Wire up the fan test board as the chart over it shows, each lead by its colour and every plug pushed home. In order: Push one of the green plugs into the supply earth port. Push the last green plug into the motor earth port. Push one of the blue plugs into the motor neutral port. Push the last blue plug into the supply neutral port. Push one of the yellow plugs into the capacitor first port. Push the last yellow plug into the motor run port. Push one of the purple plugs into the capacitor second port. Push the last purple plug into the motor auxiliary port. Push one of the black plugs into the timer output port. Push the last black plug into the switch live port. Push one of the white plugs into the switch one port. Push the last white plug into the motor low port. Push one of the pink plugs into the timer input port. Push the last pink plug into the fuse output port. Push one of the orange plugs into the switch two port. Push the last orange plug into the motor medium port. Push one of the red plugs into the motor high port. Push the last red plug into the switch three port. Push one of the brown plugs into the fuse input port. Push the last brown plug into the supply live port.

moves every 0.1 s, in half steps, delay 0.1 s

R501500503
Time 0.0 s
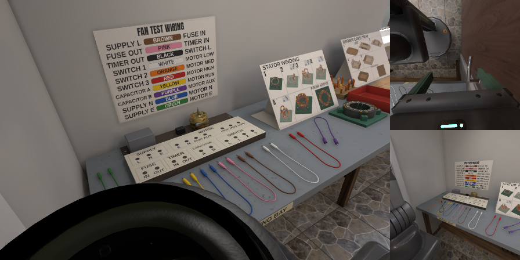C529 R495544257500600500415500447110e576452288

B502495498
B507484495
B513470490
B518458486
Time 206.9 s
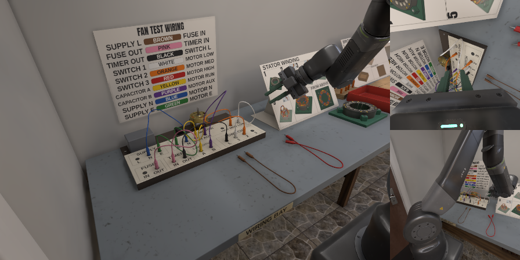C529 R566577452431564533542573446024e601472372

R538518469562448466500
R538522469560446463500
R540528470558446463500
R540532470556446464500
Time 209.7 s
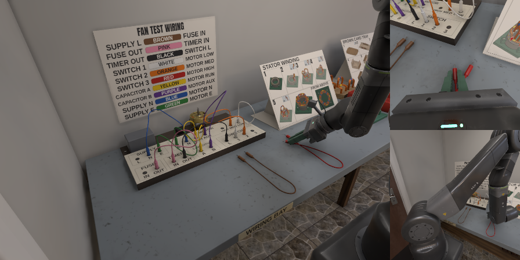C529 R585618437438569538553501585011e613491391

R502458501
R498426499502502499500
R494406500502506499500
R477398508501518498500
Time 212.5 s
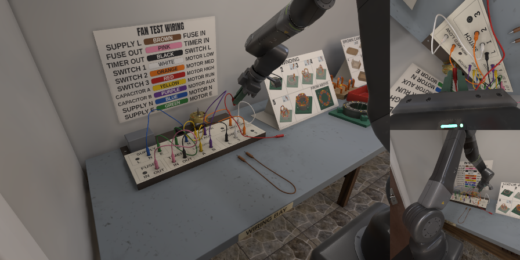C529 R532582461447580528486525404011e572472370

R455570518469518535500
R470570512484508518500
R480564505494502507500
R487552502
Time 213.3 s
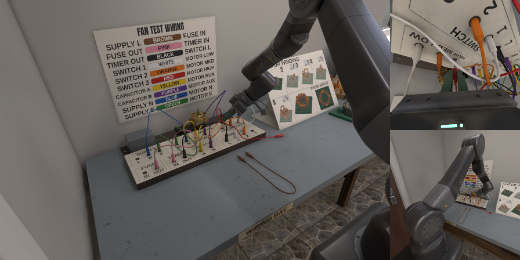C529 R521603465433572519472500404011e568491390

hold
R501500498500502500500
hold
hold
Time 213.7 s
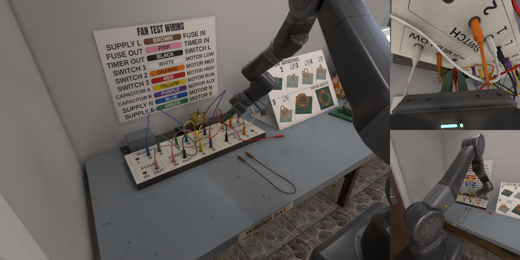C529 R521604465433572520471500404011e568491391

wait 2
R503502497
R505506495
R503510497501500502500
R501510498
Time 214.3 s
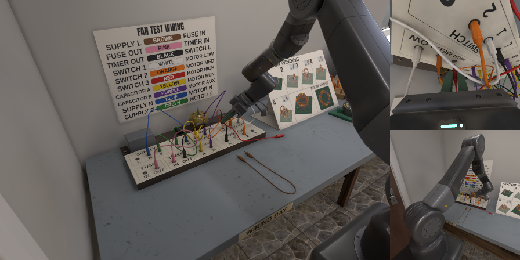C529 R521604465433572520471500404011e569491391

R501510498
R501510498
R501506498500500500500
hold
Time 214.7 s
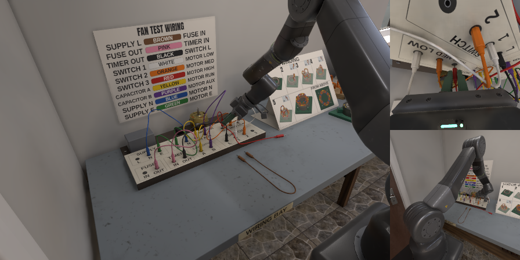C529 R521607465433571520471500404011e569493392

hold
hold
R499508498
R499516498
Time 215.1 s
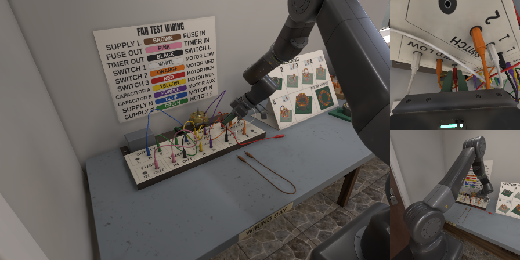C529 R521607465433571520471500404011e569493392

R498522499499500498500
R496522499499500496500
hold
hold
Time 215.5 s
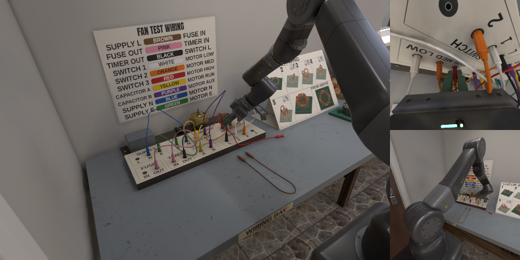C529 R521609465433572520471500404011e568495393

R501504496500500500500
R501498496
R503498497502500501500
hold
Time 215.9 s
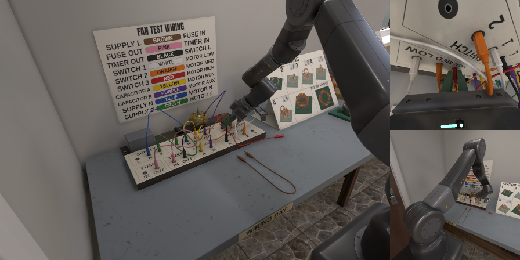C529 R521610465433572520471499404011e568495393

hold
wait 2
R501498496500500500513
hold
hold
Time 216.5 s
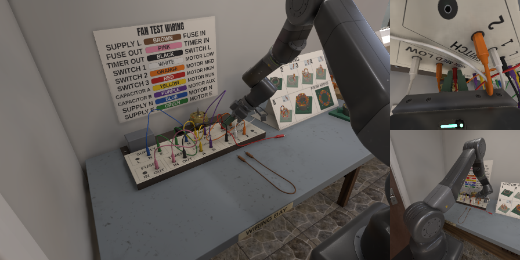C529 R521610465433572520471500404011e568494393

hold
hold
hold
R502490499
R511478497
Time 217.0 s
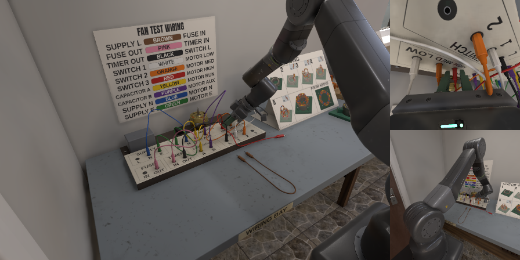C529 R522609465433572520471500404024e568494393

R525456493
R539430486
R549406483
R553394482501498498500
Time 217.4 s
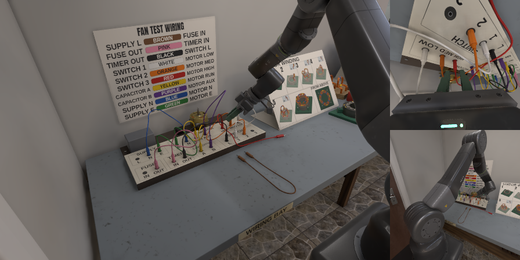C529 R528598463433572520471500404024e572488389

R555396480501496490500
R557404477504492478500
R556420472504488464500
R553440474504486449500
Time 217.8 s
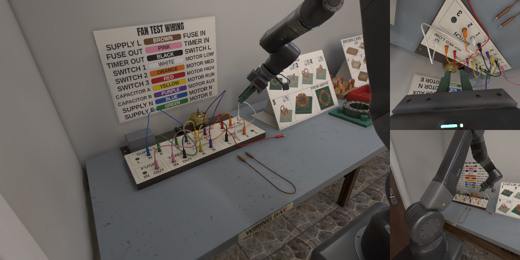C529 R540577459440578519475505403024e578475375

R550462477505486439500
R548484478502486434500
R547508480501486430500
R547528482500486427500
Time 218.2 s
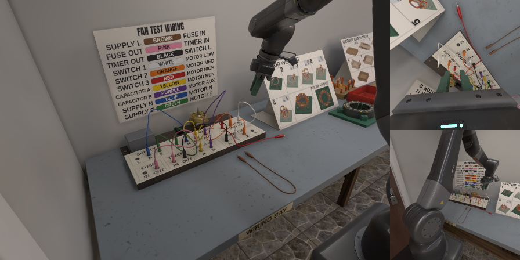C529 R551570454478596516490514402024e575468364

R545548482499486425500
R544568483499486425500
R542584485497482429500
R540594484493482436500
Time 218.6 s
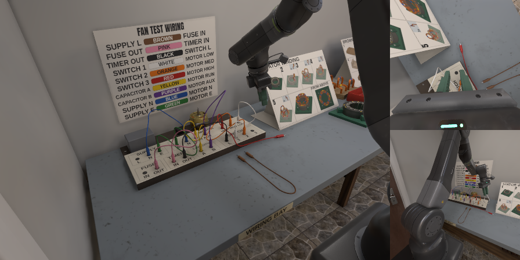C529 R561582451528595515509513401024e565472367

R534590485493484446500
R529578487494486461500
R520558489495490474500
R515538492496494484500
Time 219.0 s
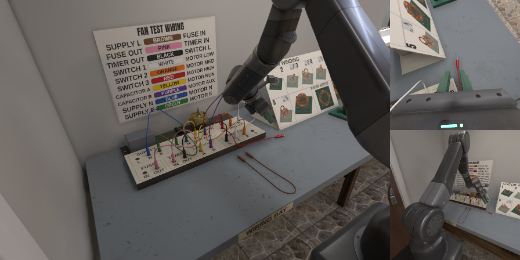C529 R568600448558580516523503403024e554485378

R508520494498496491500
hold
R501500498500500500500
hold
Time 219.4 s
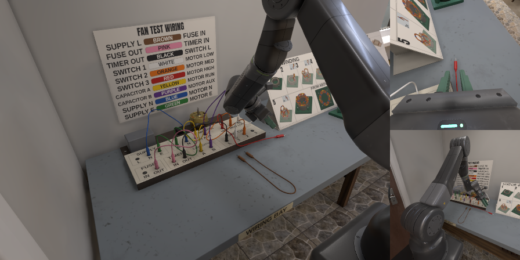C529 R569604447562577516525500403024e551489382

hold
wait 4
R514512502500502500500
R527528506501504498500
R537542508501506498500
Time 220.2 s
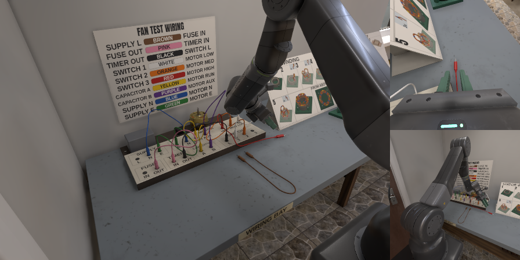C529 R571606448562577515524500403024e551490382

R541548508501504498500
R536546506501504498500
R524540503
R512526501
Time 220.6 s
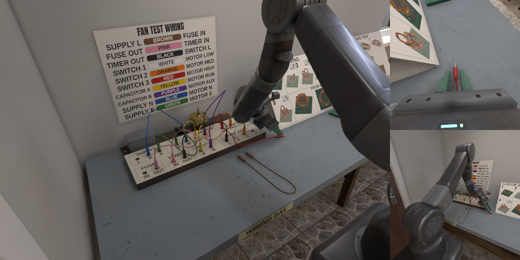C529 R579617450564576513520499402024e554498391

R507516498
hold
hold
hold
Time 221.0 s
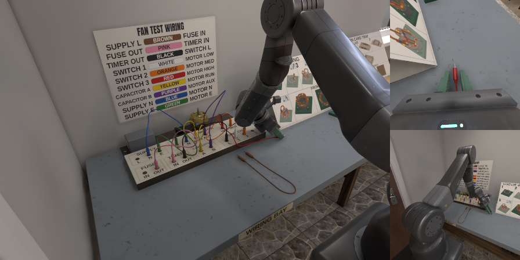C529 R580619450564576513521500402024e554499392

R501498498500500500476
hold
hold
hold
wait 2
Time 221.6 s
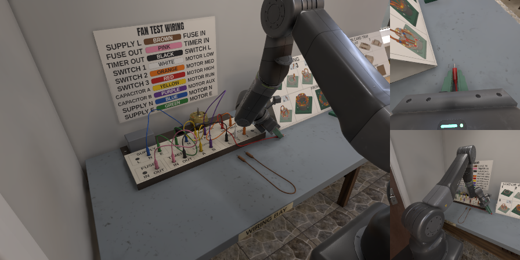C529 R580619450564576513520500402010e554499392

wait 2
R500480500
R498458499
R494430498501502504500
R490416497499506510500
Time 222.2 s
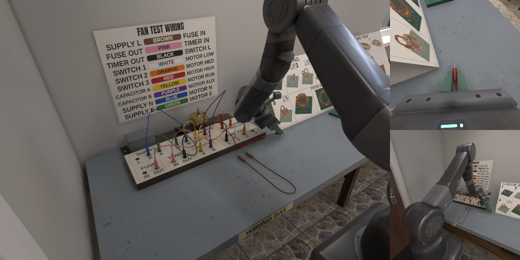C529 R579613450564576513520500402010e554496390

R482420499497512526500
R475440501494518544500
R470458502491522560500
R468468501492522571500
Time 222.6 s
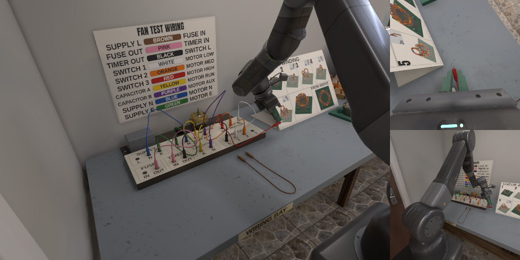C529 R575598450544589505510501401007e560485381

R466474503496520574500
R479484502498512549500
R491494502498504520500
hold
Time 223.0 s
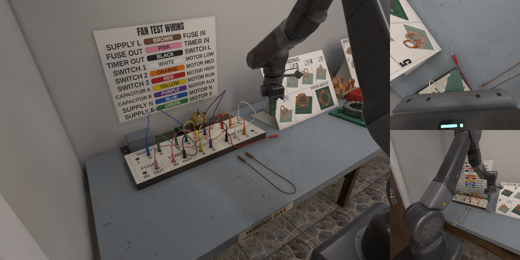C529 R570594451505600500499500400000e571478378

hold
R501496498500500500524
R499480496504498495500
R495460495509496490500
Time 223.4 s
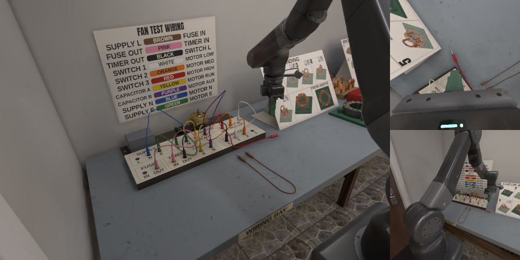C529 R569593451504600499499499400000e571478378

R493438490515490477500
R491430487519484464500
R489458488518480451500
R486504490513476446500
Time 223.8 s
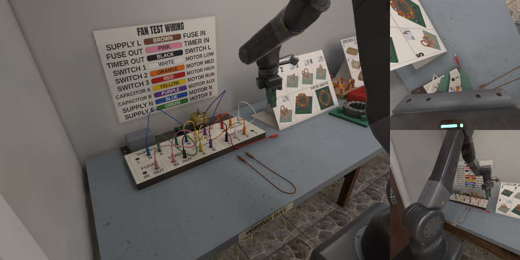C529 R568581449529595513512510401024e566472368

R483556493507476448500
R485586494501478454500
R491588493495484465500
R495574495494490477500
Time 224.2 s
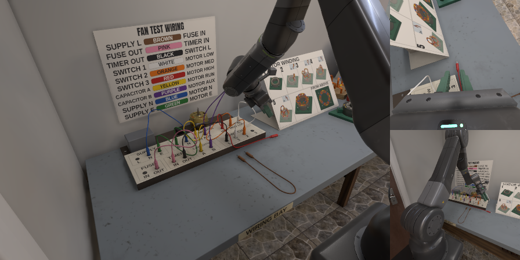C529 R564594448554582521529506404024e556479373

R499550496495494488500
R499530496498496493500
R501512496
R501504498
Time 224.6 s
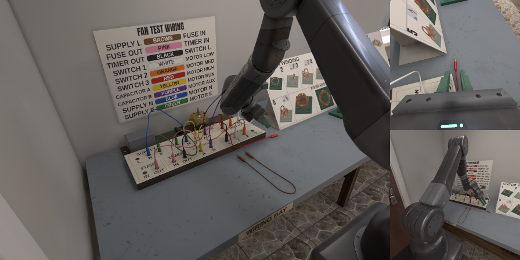C529 R564603447560577521533500406024e549488380

hold
hold
hold
R513512504500496500500
R526526510501490498500
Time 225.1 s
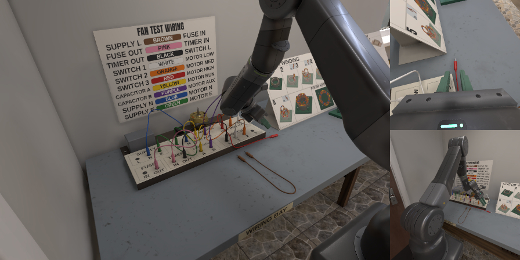C529 R564604448560577521533500406024e549489380

R538542513501486498500
R540548513502486499500
R535548510501488498500
R524540505500492500500
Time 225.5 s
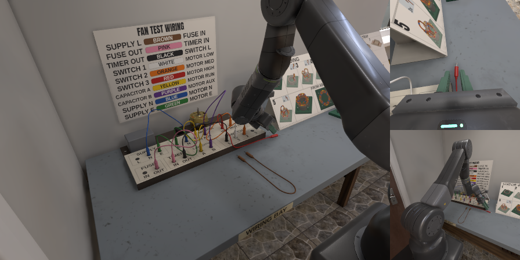C529 R572613451559576527542500409024e552492385

R512526501
R506514500
hold
R501502498
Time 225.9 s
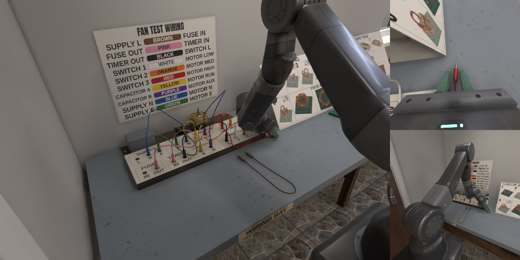C529 R574619451558576528544500410024e553496389

hold
R501498498500498500476
hold
hold
hold
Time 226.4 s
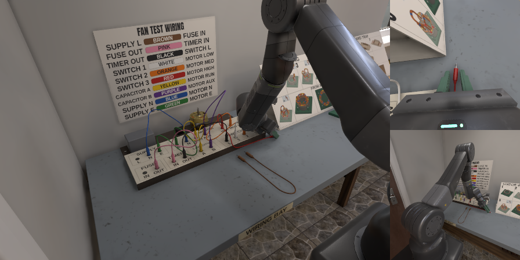C529 R574619451558576529545500411011e553496389

hold
hold
hold
hold
R498478499
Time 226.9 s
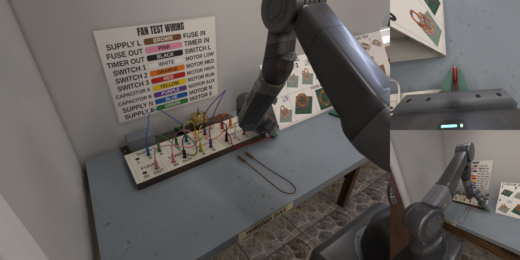C529 R574619451558576529545500411011e553496389

R498454499
R495428496501504504500
R493414496499508510500
R486420498495516524500
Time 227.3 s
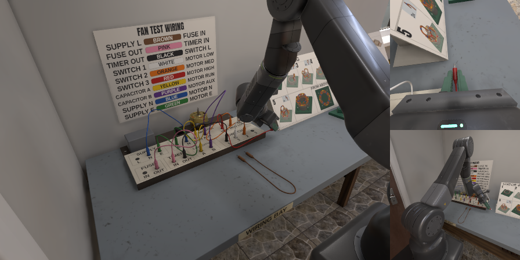C529 R573608451557578528543501410011e555490385

R482440499491526539500
R477460500487530552500
R477470502486532563500
R477476502489530570500
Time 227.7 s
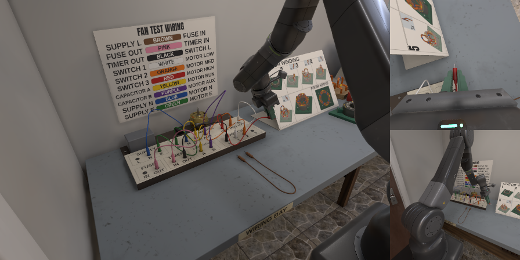C529 R569596451533593514525505403011e561480377

R477480500490528572500
R477482500494526573500
R477484502495526576500
R477486502498526574500
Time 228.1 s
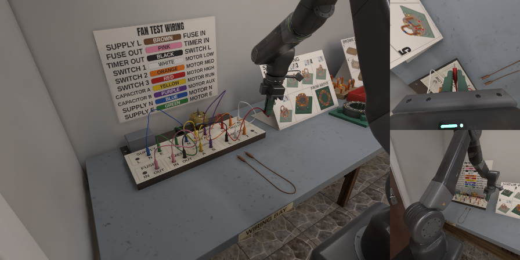C529 R563592452477597506498505400011e577476376

R474486503500526573500
R472490502503526570500
R474498505505524562500
R475520507504520543500
